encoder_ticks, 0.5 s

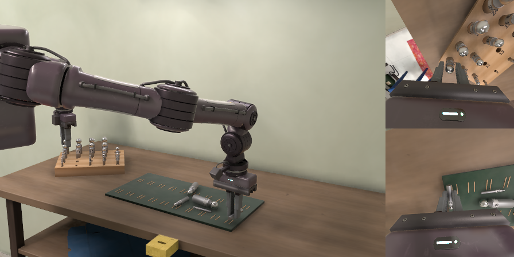R joints 76 35 -90 55 -75 -5 92, 597 -303 39, 3 2 -100, -29 96 1, 10. L joints 102 75 -123 87 -69 5 -78, 437 478 78, 0 0 -100, 0 -100 0, 28. Torso joints 809. Base. Camera -215 -1150 586, 60 76 -25, 79 -61 2
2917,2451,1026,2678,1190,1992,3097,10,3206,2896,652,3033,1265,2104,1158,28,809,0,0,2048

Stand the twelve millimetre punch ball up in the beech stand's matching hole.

2922,2566,1074,2969,1238,1997,3091,0,3279,2888,689,3114,1191,2193,1221,25,809,0,0,2048
